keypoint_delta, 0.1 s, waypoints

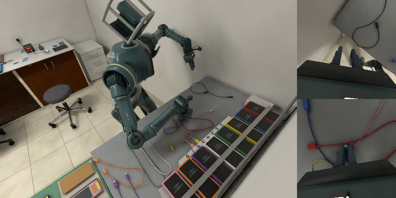R 150 748 632, 16 94 30, 88 0 -47, 11. L 293 647 1062, 31 94 -15, -45 0 -89, 27. Base. Camera 766, -7 66 74, 99 10 0

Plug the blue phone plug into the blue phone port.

R500501500509499496489500506 L500500500500499499500500499 B500500500
